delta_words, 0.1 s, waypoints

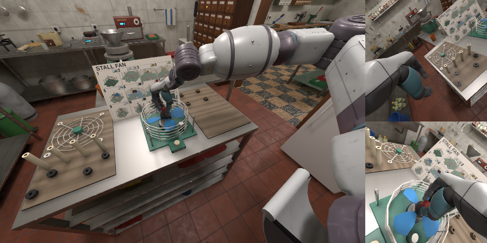R -91 364 460, 0 100 0, -81 0 58, 21, tips 22 36 153, 30 77 154, 6 79 154. L -620 212 68, 0 100 1, 19 1 -98, 18, tips 21 -31 153, 23 -84 155, 9 -54 93. Base. Head -33 45. Camera 496, 0 70 71, 100 0 0

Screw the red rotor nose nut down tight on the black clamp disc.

R down 5 away 1 tipaway 0 close 15t500513497i500492498m500496499 L right 0 tipaway 0 open 1t500500500i500500500m500500500 B500500500 E501500
